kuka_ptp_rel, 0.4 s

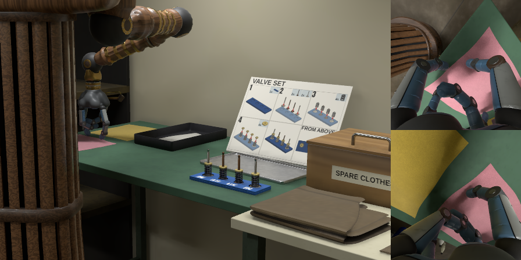R joints 23 92 -113 98 88 -67 -65, 650 -21 866, 0 0 -100, -78 63 0, 0, tips 0 35 115, 47 0 179, 0 -7 140, -46 0 179. L joints 45 76 -107 128 69 -85 -44, 489 113 866, 0 0 -100, 63 77 0, 75, tips 0 47 179, 37 0 179, 0 -47 179, 26 0 114. Torso joints 338. Base. Camera -1744 -708 1377, 97 11 -20, 12 -99 0

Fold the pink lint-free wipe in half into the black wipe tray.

R: PTP_REL {A1 -0.17, A2 -0.56, A3 -0.26, A4 -0.45, A5 -0.46, A6 0.20, A7 -0.07}
R: SET_thumb({thumb_x 0.0, thumb_y -0.3, thumb_z 1.6})
L: PTP_REL {A1 0.13, A2 -0.38, A3 -0.64, A4 -0.38, A5 -0.67, A6 0.37, A7 -0.26}
L: GRIP(74.6)
